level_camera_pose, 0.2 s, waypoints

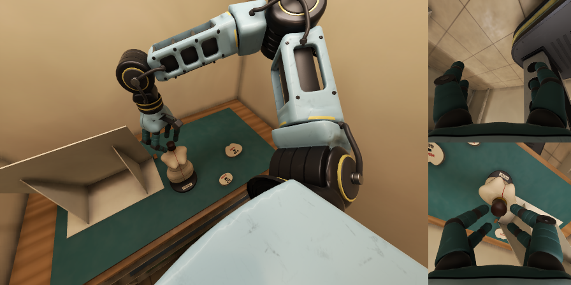R -156 353 296, 0 100 0, -51 0 -86, 33, tips 18 -25 130, 19 25 131, -19 22 130, -19 -22 130. L -109 974 -375, 39 90 -20, 8 19 98, 112, tips 19 66 131, 19 -66 131, -19 -66 131, -19 66 131. Base. Head -46 50. Camera 1478, 0 77 64, 100 0 0
R461588324500600500449500414033t500500500i500500500m500500500r500500500 L473743156539590480508519598112t500500500i500500500m500500500r500500500 B500500500 E500500

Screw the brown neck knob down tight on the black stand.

R461589321500600500512500401033t500501501i500501500m500502501r500499500
